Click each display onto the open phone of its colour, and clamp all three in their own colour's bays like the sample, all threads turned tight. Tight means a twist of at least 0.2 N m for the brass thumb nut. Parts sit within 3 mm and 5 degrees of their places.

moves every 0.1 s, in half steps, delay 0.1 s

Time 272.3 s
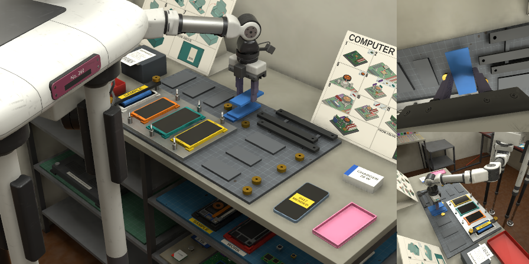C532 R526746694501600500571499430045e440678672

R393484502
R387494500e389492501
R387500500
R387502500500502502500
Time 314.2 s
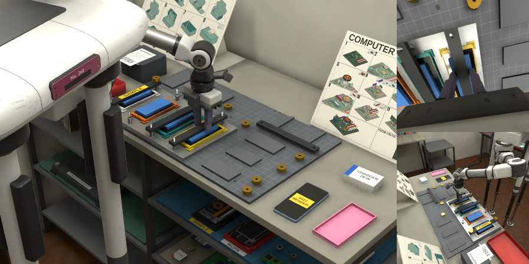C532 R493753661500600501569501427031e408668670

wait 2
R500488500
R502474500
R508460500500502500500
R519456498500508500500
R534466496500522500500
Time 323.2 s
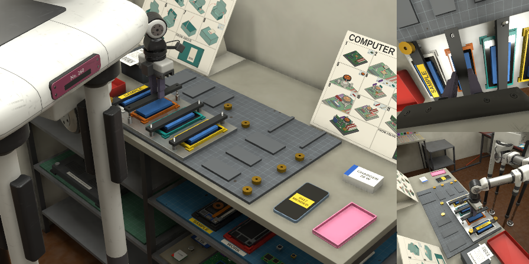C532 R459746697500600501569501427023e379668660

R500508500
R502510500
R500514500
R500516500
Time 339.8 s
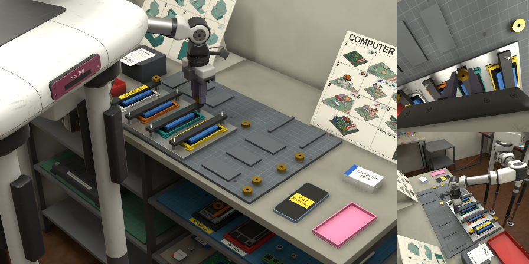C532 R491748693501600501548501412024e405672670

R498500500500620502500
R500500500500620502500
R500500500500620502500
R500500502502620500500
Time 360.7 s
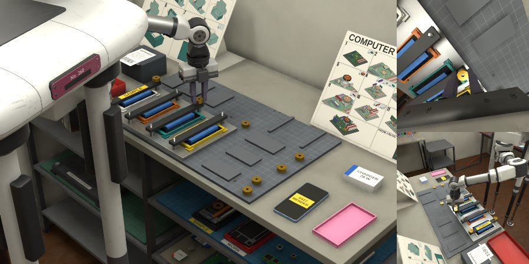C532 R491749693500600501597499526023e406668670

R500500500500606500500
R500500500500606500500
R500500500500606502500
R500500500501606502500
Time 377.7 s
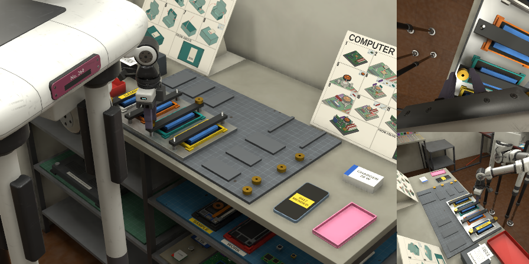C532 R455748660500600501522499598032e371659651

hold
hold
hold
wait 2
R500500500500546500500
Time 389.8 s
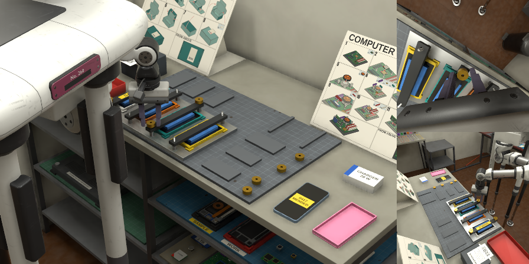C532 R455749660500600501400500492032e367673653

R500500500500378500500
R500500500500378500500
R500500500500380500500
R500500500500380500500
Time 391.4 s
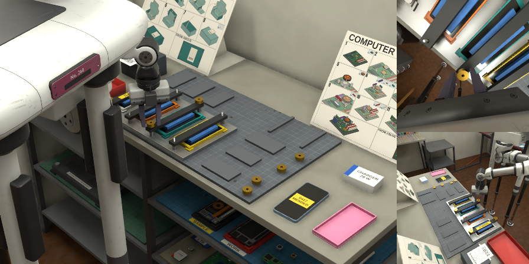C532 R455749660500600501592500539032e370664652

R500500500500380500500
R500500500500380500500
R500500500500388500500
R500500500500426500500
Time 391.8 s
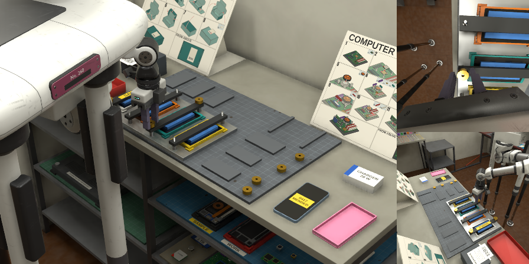C532 R455749660500600501543499590032e370662652

hold
R500500500500494500500
R500500500500500500480
hold
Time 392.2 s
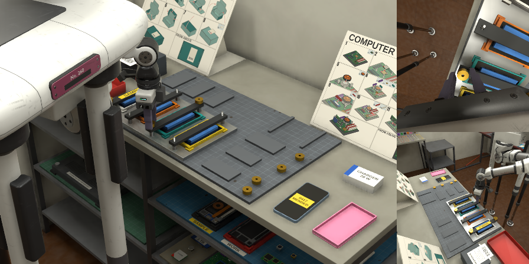C532 R455749660500600501521499598032e371660651

hold
hold
hold
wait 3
R500500500500546500500
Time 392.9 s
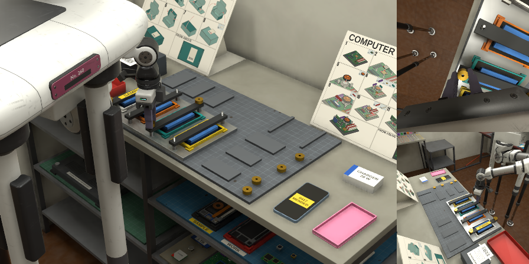C532 R455749660500600501521499598023e371660651

R500500500500594500500e495518503
R500500500500618500500
R500500500500620500500
R500500500500620500500
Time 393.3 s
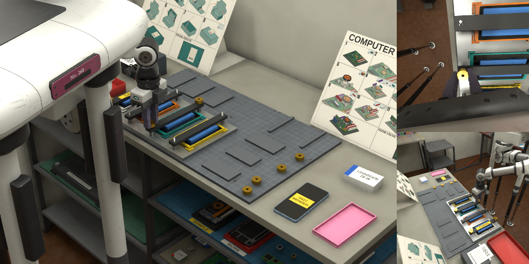C532 R455749660500600501566499575023e370663652

R500500500500620500500
R500500500500620500500
R500500500500620500500
R500500500500622500500e496518501
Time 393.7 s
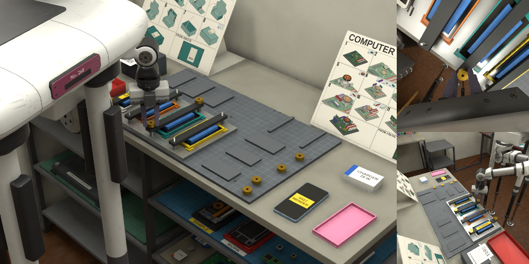C532 R455749660500600501600500491023e369666652

R500500500500622500500
R500500500500620500500
R500500500500620500500
R500500500500620500500
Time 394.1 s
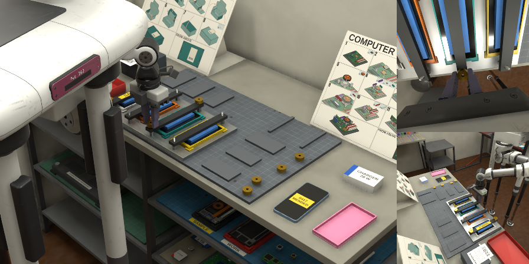C532 R455749660500600501568501426023e368668652

R500500500500620500500
R500500500500620500500
R500500500500620500500
R500500500500622500500
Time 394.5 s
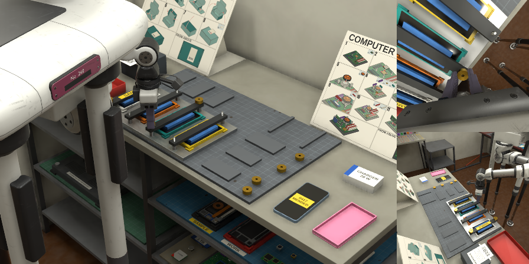C532 R455749660500600501481501402023e368670652

R500500500500622500500
R500500500500620500500
R500500500500620500500
R500500500500620500500
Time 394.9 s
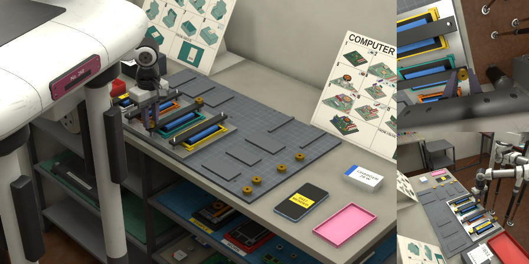C532 R455749660500600501414501449023e368672653

R500500500500620500500
R500500500500620500500
R500500500500622500500e498514501
R500500500500622500500
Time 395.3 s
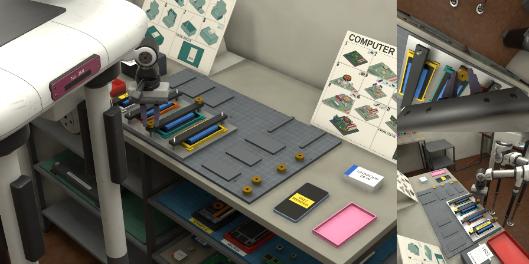C532 R455749660500600501402500519023e367673653

R500500500500620500500
R500500500500620500500
R500500500500612500510
R500500500500574500509
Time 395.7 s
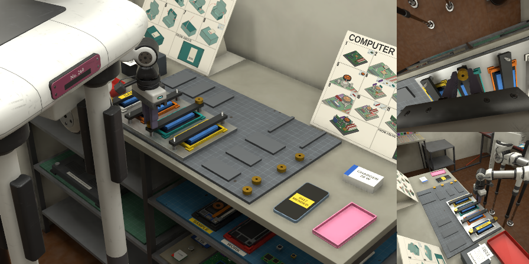C532 R455749660500600501449499586023e367675653

R500500500500532500500
hold
hold
hold
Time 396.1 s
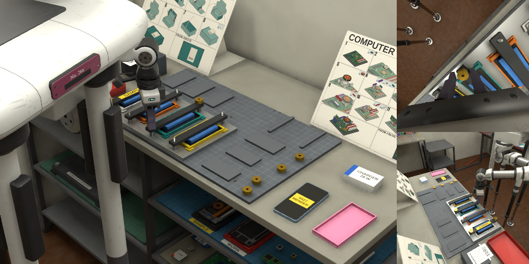C532 R455749660500600501480499598032e367675653

R500500500500492500500
R500500500500452500500
R500500500500410500500
R500500500500386500500
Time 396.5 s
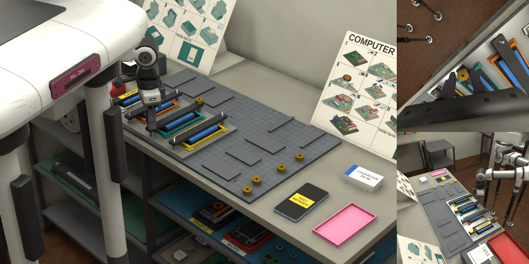C532 R455749660500600501469499595032e367675653

R500500500500380500500e502500500
R500500500500380500500
R500500500500380500500
R500500500500380500500
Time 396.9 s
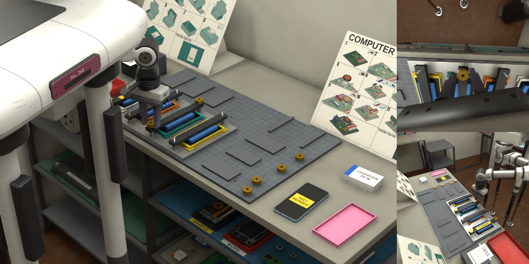C532 R455749660500600501410500543032e367674653

R500500500500378500500
R500500500500380500500
R500500500500380500500
R500500500500380500500
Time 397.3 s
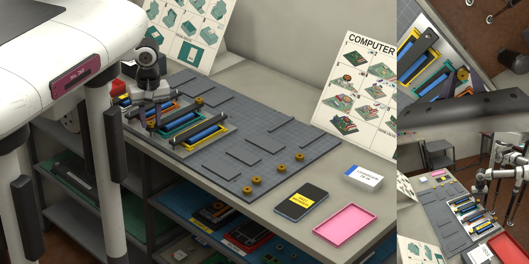C532 R455749660500600501412500452032e368672653

R500500500500380500500
R500500500500380500500
R500498500500380500500e498500500
R500498500500380500500
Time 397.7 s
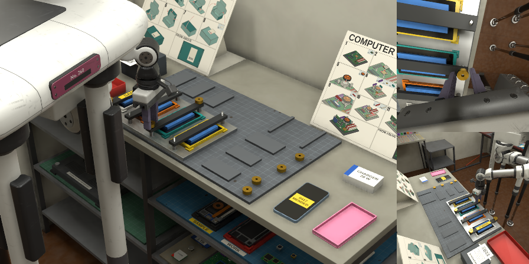C532 R455749660499600501477500403032e368670653

R500500500500378500500
R500502500500378500500
R502500500502380500500
R500500500502380500500
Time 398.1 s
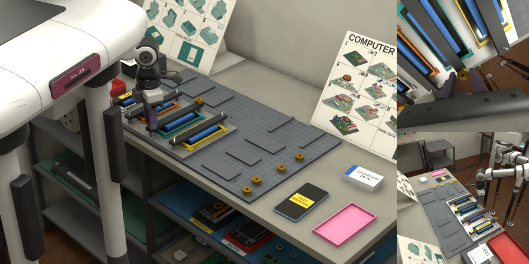C532 R455749660500600500548500413032e368669653

R500500500500380500500
R500500500500380500500
R500500500500380500500
R500500500500380500500
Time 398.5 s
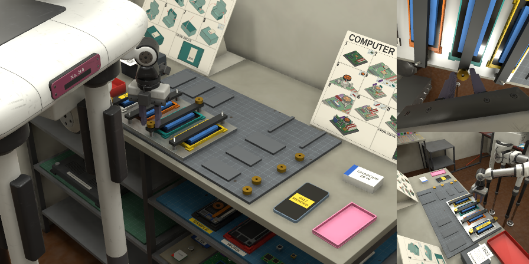C532 R455749660500600501599500487032e369666652

R500500500500380500500e500492498
R500500500500380500500
R500500500500380500500
R500500500500380500500
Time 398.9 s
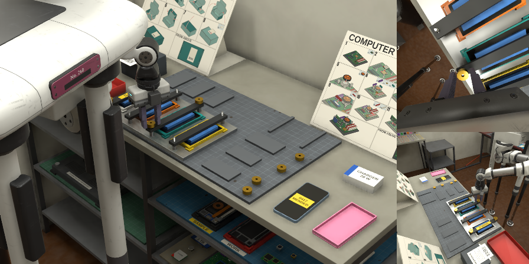C532 R455749660500600500582500557032e370664652

R500500500500386500500
R500500500500426500500
R500500500500468502500
hold
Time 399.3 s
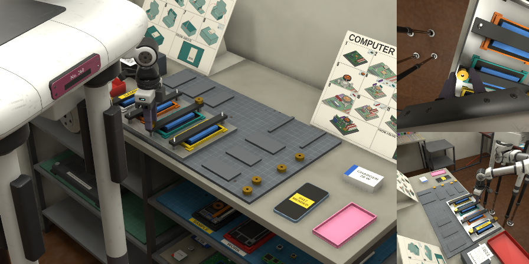C532 R455749660501600501524499597032e370661651

R500500500500500500481
hold
hold
hold
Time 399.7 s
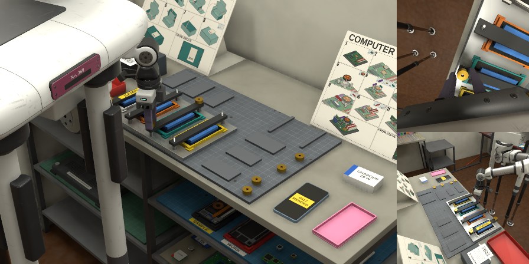C532 R455749660500600501521499598032e371661652

hold
R500500500
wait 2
R500500500500546500500
R500500500500594500500e495520503
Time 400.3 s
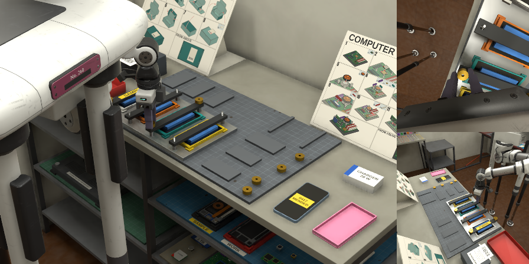C532 R455749660500600500521499598024e371661652

R500500500500620500500
R500500500500620500500
R500500500500620500500
R500500500500620500500
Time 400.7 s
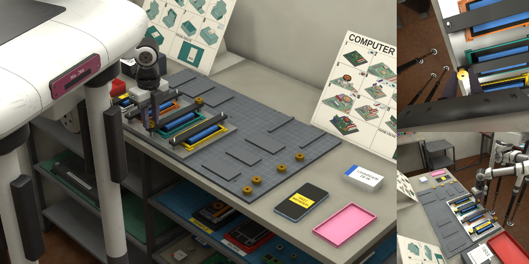C532 R455749660500600501586500551024e369665652

R500500500500620500500
R500500500500620500500
R500500500500620500500
R500500500500620500500
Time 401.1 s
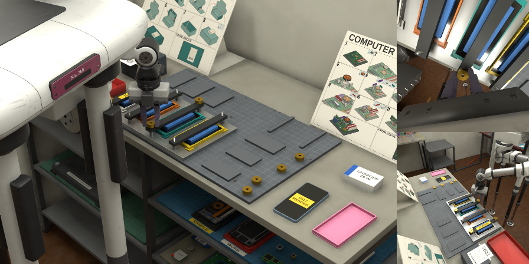C532 R455749660500600501596500470024e369667652

R500500500500620500500
R500500500500622500500e496516501
R500500500500622500500
R500500500498618500500
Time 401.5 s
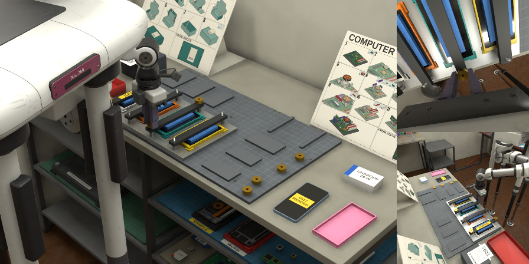C532 R455749660500600501542501409024e368669653

R500500500498600500500
R500500500500582500500
R500500500500572500500
R500500500500570500500
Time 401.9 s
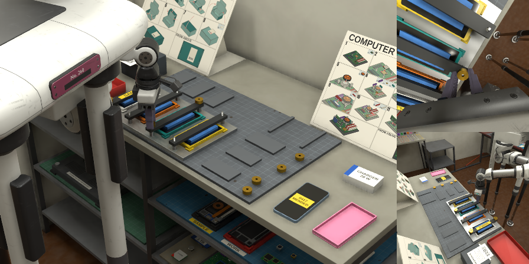C532 R455749660500600501482501402024e368670653

R500500500500570500500
R500500500500570500500
R500500500500570500500
R500500500500570500500
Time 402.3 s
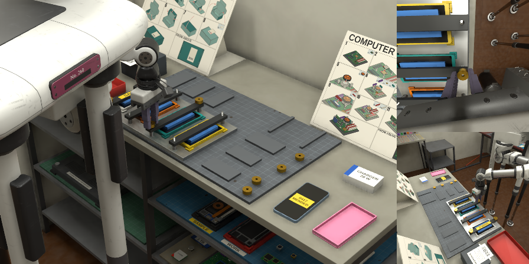C532 R455749660500600501434501425024e368671653

R500500500500570500500
R500500500500572500500e498510500
R500500500500572500500
R500500500500570500500
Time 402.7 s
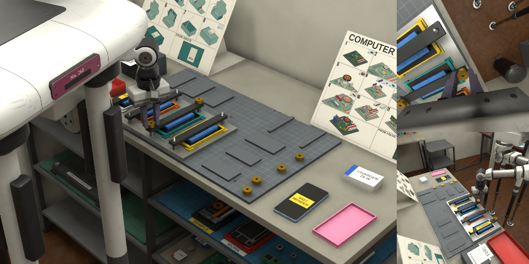C532 R455749660500600501408500460024e367672653

R500500500500570500500
R500500500500568500500
R500500500500500500500
hold
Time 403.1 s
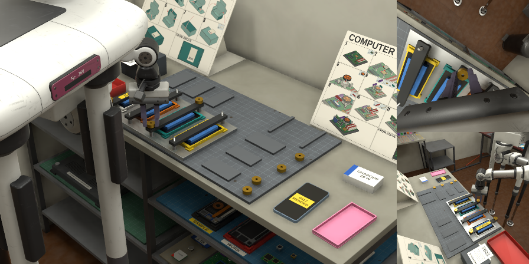C532 R455749660500600501400500506023e367673653

hold
hold
hold
R500500500500498500510
R500500500500498500509
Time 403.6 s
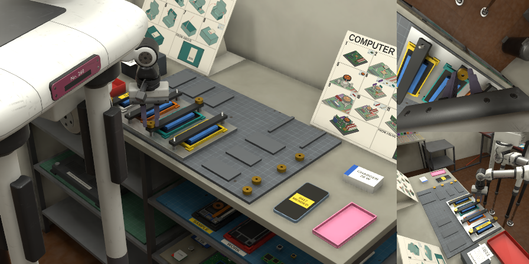C532 R455749660500600501400500495023e367673653

hold
hold
hold
hold
R500488500
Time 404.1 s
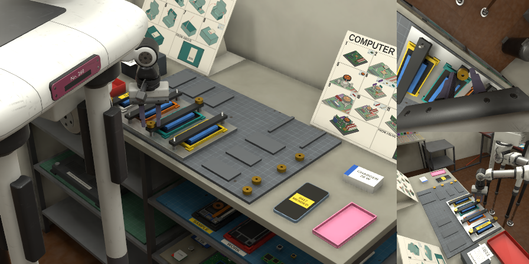C532 R455749660500600501400500495032e367673653

R502474499500498500500
R518466486500492500503
R538466470500486500500
R563478451500478500500
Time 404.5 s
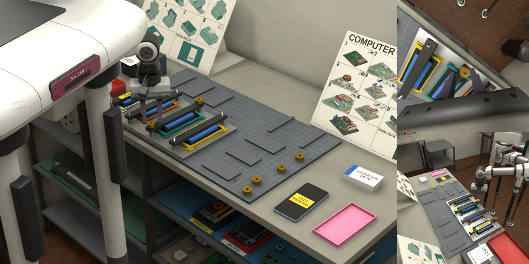C532 R457744658500600501400500491032e368671653

R580490437500470500500
R591498429500466500503
R592500429500466500500
R591500429498466500500
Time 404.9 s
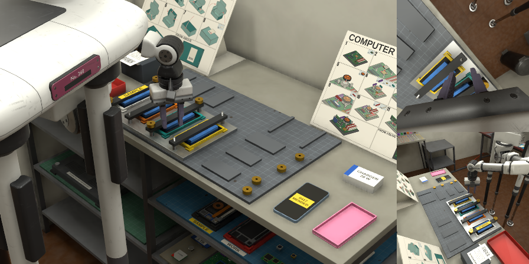C532 R474742645500600501404500471035e384667662

R591500429498464500500
R591500429500464500500
R590500431500466500500
R591500429500466498500
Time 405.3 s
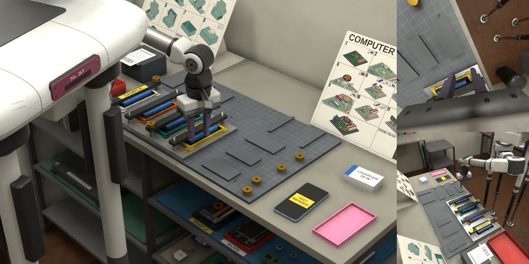C532 R492742631500600501414500449035e411665670

R591500429500464498500
R591500429500464498500
R590500431500466500500
R587500434498468500500
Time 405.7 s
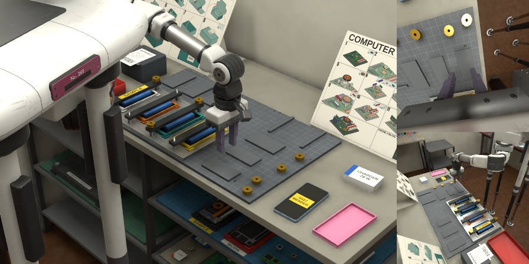C532 R513742615500600501431501427035e444663668

R580504439499470498500
R563520451500472498500
R545534465500476498500
R525544481500480500500
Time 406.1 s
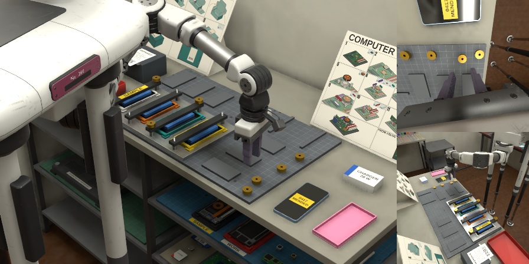C532 R526745605500600501445501416035e458664663

R510542492500486500500
R502534499500492498500
R500520500500496498500
R498510500
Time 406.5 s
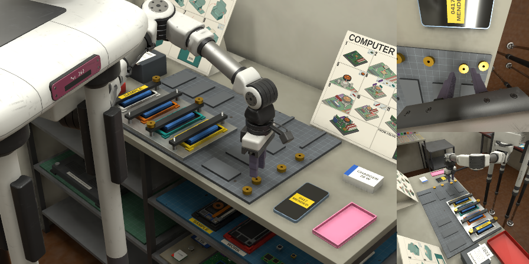C532 R528752603501600501453501412035e464668661

hold
hold
hold
R500512500
R500522498498502500500
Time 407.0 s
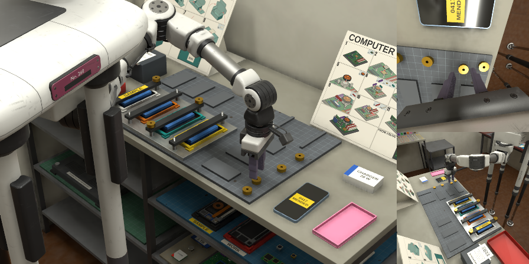C532 R528754603501600501453501412035e464669661

R499526496
R500520498500502500500
R500516500
R500512500
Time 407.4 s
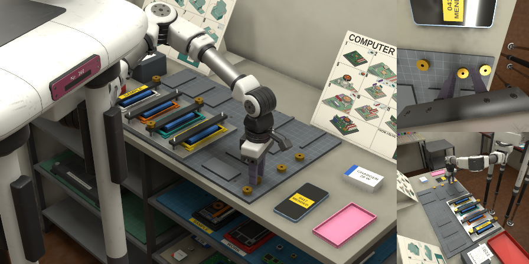C532 R528758603501600500452501412035e465671662

hold
hold
R500500500
R500500500500500500493
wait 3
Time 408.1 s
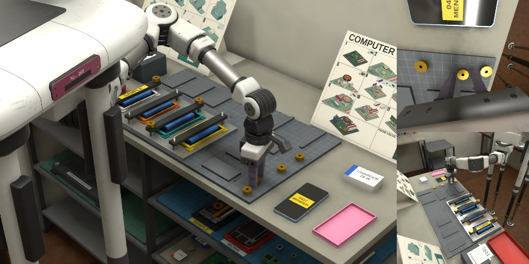C532 R528759603501600500452501412035e466672662

hold
R500500500500500500493
hold
R500500500500500500493
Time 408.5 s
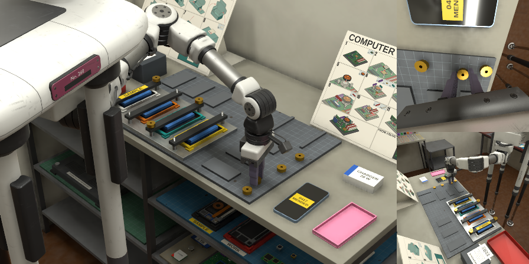C532 R528759603501600500452501412024e466672662

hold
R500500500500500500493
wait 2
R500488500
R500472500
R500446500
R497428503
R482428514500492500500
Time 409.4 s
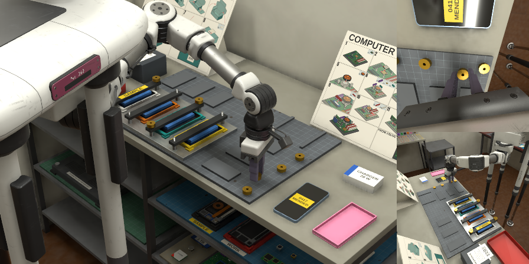C532 R528752603501600500452501412024e463667662

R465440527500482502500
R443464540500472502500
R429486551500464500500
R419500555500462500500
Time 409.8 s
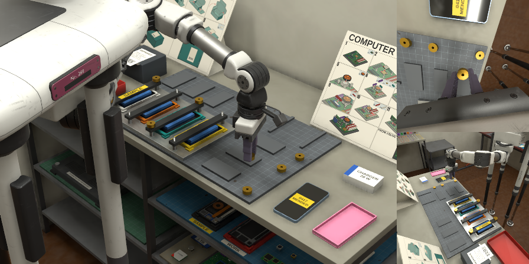C532 R521741608500600500462500408024e454661664

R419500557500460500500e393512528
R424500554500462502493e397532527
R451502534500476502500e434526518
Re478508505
